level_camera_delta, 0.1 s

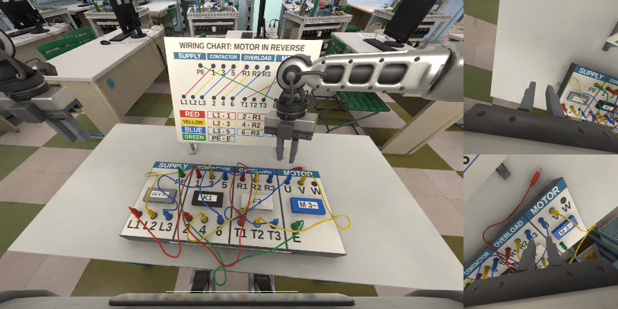R 150 332 270, 11 95 -28, 85 -24 -48, 21. L -401 277 294, 0 100 0, 100 0 1, 21. Base. Head 0 50. Camera 493, 0 77 64, 100 0 0

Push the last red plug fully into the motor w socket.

R546510530524516490500 L500500500 B500500500 E499500
